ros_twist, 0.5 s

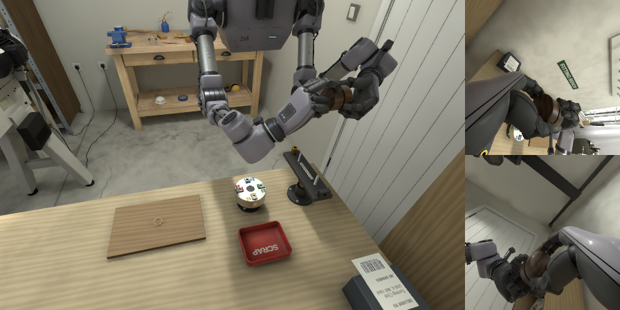R 591 -16 349, -1 100 -1, 12 1 99, 50, tips 14 13 124, 23 78 125, 5 79 125, -12 43 55, -28 40 51. L 591 17 349, -1 -100 0, -92 0 40, 50, tips 15 -15 124, 24 -80 125, 5 -79 125, -11 -40 62, -27 -38 56. Base. Camera 1016 -390 600, -73 22 -65, 28 96 2

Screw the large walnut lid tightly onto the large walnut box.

right_twist: {linear: {x: -0.002, y: 0.001, z: -0.001}, angular: {x: 0.00, y: 1.72, z: 0.02}}
right_gripper: {position: 0.035}
right_thumb: {thumb_x: 0.000, thumb_y: 0.000, thumb_z: 0.000}
right_index: {index_x: 0.000, index_y: 0.000, index_z: 0.000}
right_middle: {middle_x: 0.000, middle_y: 0.000, middle_z: 0.000}
right_ring: {ring_x: 0.000, ring_y: 0.000, ring_z: 0.000}
right_little: {little_x: 0.000, little_y: 0.000, little_z: 0.000}
left_twist: {linear: {x: -0.003, y: 0.000, z: -0.002}, angular: {x: 0.00, y: -1.72, z: 0.01}}
left_gripper: {position: 0.035}
left_thumb: {thumb_x: 0.000, thumb_y: 0.000, thumb_z: 0.000}
left_index: {index_x: 0.000, index_y: 0.000, index_z: 0.000}
left_middle: {middle_x: 0.000, middle_y: 0.001, middle_z: -0.002}
left_ring: {ring_x: 0.000, ring_y: -0.002, ring_z: -0.008}
left_little: {little_x: 0.000, little_y: -0.001, little_z: -0.005}
cmd_vel: {linear: {x: 0.000, y: 0.000}, angular: {z: 0.000}}
